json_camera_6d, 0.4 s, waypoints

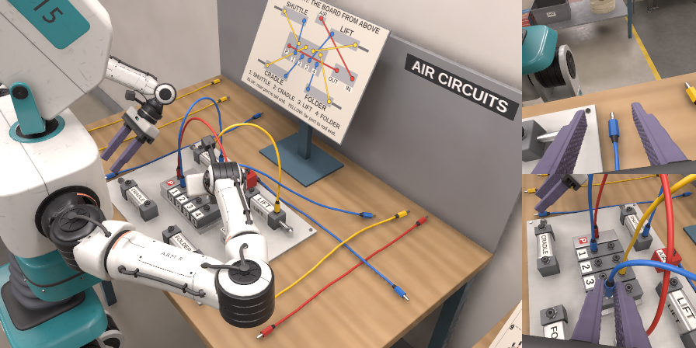R -132 36 1283, -23 11 97, 96 -12 24, 15. L -441 -35 1531, -64 77 6, -57 -52 63, 62. Base. Camera 1000, 0 -77 -64
{"right": {"position": [-0.132, 0.036, 1.283], "rotation": [-0.141, -0.987, 0.080, 0.963, -0.118, 0.244], "gripper": 0.015}, "left": {"position": [-0.441, -0.035, 1.531], "rotation": [-0.515, -0.372, -0.772, -0.572, -0.521, 0.633], "gripper": 0.062}, "base": [0.000, 0.000, 0.000]}

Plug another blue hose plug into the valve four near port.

{"right": {"position": [-0.139, 0.051, 1.330], "rotation": [-0.205, -0.979, -0.020, 0.946, -0.203, 0.253], "gripper": 0.000}, "left": {"position": [-0.441, -0.035, 1.531], "rotation": [-0.514, -0.373, -0.772, -0.572, -0.521, 0.633], "gripper": 0.062}, "base": [0.000, 0.000, 0.000]}
